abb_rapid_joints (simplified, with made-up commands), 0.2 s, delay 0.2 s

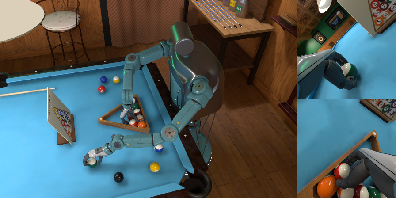R joints 92 -2 -98 73 80 -81 97, 466 79 796, -53 20 -82, 77 -29 -57, 56, tips 15 11 124, 21 83 125, 4 82 126. L joints 68 31 -56 54 34 -33 30, 758 311 788, 31 1 -95, -95 0 -31, 53, tips 15 -11 125, 21 -80 125, 4 -79 125. Torso joints 223. Base. Camera 684 1186 2063, -20 -70 -68, -96 27 1
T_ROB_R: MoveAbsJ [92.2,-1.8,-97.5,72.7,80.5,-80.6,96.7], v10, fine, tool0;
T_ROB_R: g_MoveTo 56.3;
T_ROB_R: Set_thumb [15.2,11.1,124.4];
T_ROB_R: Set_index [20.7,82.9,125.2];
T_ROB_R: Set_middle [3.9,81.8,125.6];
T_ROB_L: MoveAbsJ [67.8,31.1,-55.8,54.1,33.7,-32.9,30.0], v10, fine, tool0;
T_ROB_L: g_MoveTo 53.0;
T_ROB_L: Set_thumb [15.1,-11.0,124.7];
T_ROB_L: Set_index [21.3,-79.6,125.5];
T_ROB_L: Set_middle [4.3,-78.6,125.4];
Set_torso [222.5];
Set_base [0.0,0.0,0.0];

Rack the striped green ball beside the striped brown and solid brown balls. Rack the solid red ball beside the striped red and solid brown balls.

T_ROB_R: MoveAbsJ [94.8,1.9,-91.7,75.2,80.1,-86.4,92.7], v200, fine, tool0;
T_ROB_R: g_MoveTo 63.3;
T_ROB_R: Set_thumb [15.3,8.1,124.3];
T_ROB_R: Set_index [20.8,85.5,125.2];
T_ROB_R: Set_middle [3.9,84.7,125.6];
T_ROB_L: MoveAbsJ [67.8,31.1,-55.8,54.2,33.7,-33.0,30.0], v10, fine, tool0;
T_ROB_L: g_MoveTo 36.4;
T_ROB_L: Set_thumb [16.1,-25.1,122.7];
T_ROB_L: Set_index [20.9,-72.0,124.5];
T_ROB_L: Set_middle [4.3,-76.6,124.4];
Set_base [0.0,-0.1,0.0];
